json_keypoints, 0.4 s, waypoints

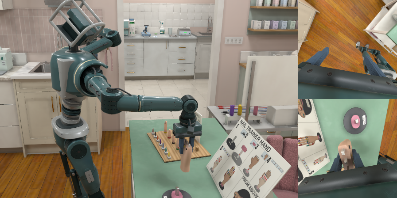R 290 -660 188, 0 0 -100, -96 27 0, 30. L 294 494 377, 0 0 -100, 0 -100 0, 110. Base. Camera -385 -1530 801, 46 82 -33, 87 -49 1
{"right": {"points": [289.3, -660.7, 308.3, 314.1, -667.2, 188.4, 265.6, -653.6, 188.2]}, "left": {"points": [294.1, 494.2, 496.7, 294.0, 429.2, 376.6, 294.2, 559.2, 376.7]}, "base": [0.0, 0.0, 0.000]}

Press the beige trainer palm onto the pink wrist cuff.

{"right": {"points": [220.8, -713.8, 323.8, 230.5, -716.8, 203.8, 211.0, -711.1, 203.8]}, "left": {"points": [294.1, 494.2, 496.4, 294.0, 429.3, 376.4, 294.1, 559.3, 376.5]}, "base": [-0.1, -0.2, 0.000]}
